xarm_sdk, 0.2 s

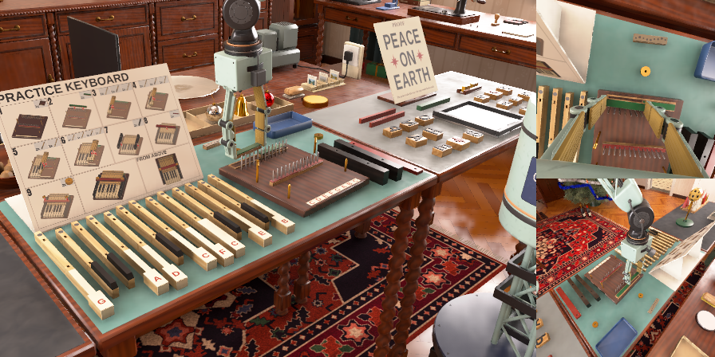R 595 -590 76, -6 0 -100, -100 -6 6, 92. Base. Camera 1409 386 624, -60 -66 -45, -75 66 3
arm.set_servo_cartesian([594.9, -589.6, 75.9, 176.6, 0.1, -86.6])
arm.set_gripper_position(442)
base.move(0.0, 0.0, 0.0)

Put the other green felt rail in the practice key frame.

arm.set_servo_cartesian([594.2, -588.8, 69.1, 176.6, 0.1, -86.6])
arm.set_gripper_position(397)
